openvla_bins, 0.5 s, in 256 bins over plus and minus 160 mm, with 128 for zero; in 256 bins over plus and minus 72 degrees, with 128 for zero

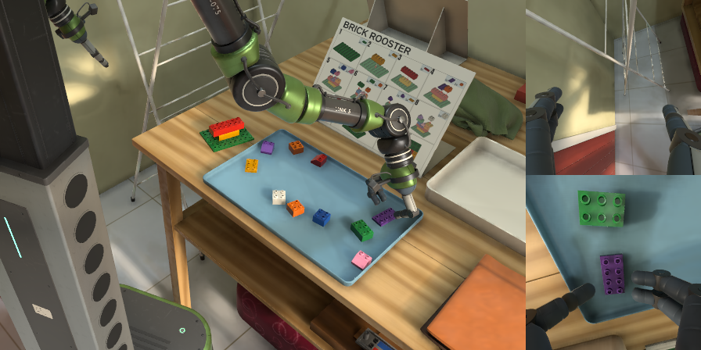R 301 84 1305, -6 72 69, -57 -59 56, 41, tips 0 -30 129, 12 29 130, -12 29 131. L -491 -378 1544, 12 13 98, 56 81 -18, 126, tips 0 75 145, 12 -74 147, -12 -74 147. Base. Camera 951, 4 -75 -66

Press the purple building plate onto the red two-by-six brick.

128 144 142 128 128 128 84 128 128 128 128 128 128 128 128 128 128 128 128 128 128 128 255 128 128 128 128 128 128 128 128 128 128 128 128
